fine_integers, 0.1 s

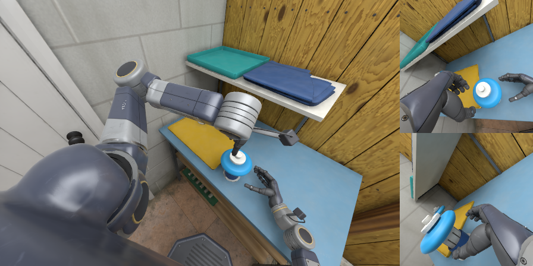R 457 -12 80, 12 99 -10, 99 -12 1, 89, tips 15 -5 125, 22 99 126, 4 98 126, -12 99 121, -28 98 105. L 407 87 290, 0 0 -100, -99 -14 0, 44, tips 15 -17 124, 22 -76 125, 4 -76 125, -13 -77 122, -27 -79 109. Base. Camera 100 43 648, 59 37 -72, 53 -85 0
45697,-1206,8012,-13669,-12306,-12509,8870,1544,-514,12456,2151,9882,12558,373,9832,12555,-1209,9874,12148,-2785,9846,10546,40725,8707,29022,-23677,20613,23,4425,1472,-1689,12432,2151,-7585,12549,362,-7642,12539,-1295,-7726,12194,-2749,-7850,10915,0,0,0

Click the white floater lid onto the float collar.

45289,-5098,9258,-13636,-12308,-12519,8887,1587,-542,12440,2146,9888,12555,378,9844,12552,-1214,9855,12150,-2795,9908,10546,40703,8737,28995,-23694,20653,58,4418,1475,-1702,12433,2216,-7515,12550,379,-7652,12590,-1292,-7741,12196,-2744,-7868,10914,5,-5,-1
